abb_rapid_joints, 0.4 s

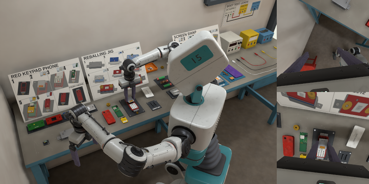R joints 110 27 -108 87 -71 84 -89, 499 -127 51, -1 0 -100, -57 -82 1, 37. L joints -24 123 33 92 120 -94 19, 426 412 173, 0 0 -100, 0 -100 0, 128. Torso joints 240. Base. Camera -124 954 1166, 35 -68 -65, -88 -47 1
T_ROB_R: MoveAbsJ [110.5,27.0,-107.6,87.3,-71.2,83.6,-89.0], vmax, fine, tool0;
T_ROB_R: g_MoveTo 37.1;
T_ROB_L: MoveAbsJ [-23.7,123.4,33.1,91.9,120.4,-93.7,19.3], vmax, fine, tool0;
T_ROB_L: g_MoveTo 128.0;
Set_torso [240.0];
Set_base [0.0,0.0,0.0];

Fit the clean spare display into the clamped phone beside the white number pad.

T_ROB_R: MoveAbsJ [109.9,26.9,-107.7,86.9,-71.2,83.5,-89.3], vmax, fine, tool0;
T_ROB_R: g_MoveTo 33.3;
T_ROB_L: MoveAbsJ [-23.7,123.4,33.1,91.9,120.4,-93.7,19.2], vmax, fine, tool0;
Set_base [-0.1,0.0,0.0];
